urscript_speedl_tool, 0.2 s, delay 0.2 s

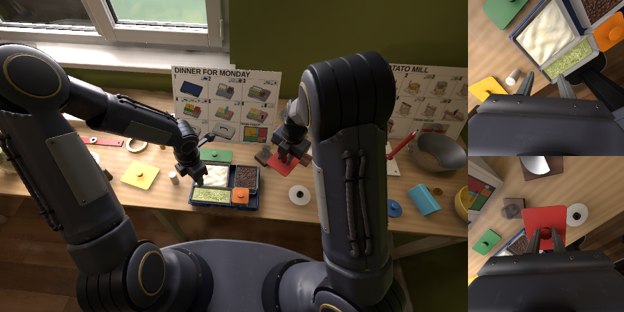R 175 656 413, 0 100 -1, 75 -1 -66, 23. L -131 681 352, 1 100 -1, 66 -1 -75, 48. Base. Head 5 57. Camera 798, 0 84 54, 100 0 0

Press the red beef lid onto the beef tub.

speedl(in_tool([-0.095, -0.101, 0.001, 0.01, 0.00, -0.68]), a=5) # right
rq_move(255) # right
speedl(in_tool([-0.131, -0.194, 0.012, 0.00, 0.00, 0.00]), a=5) # left
rq_move(143) # left
set_base([0.000, 0.000, 0.00])
set_head([0.00, 0.00])
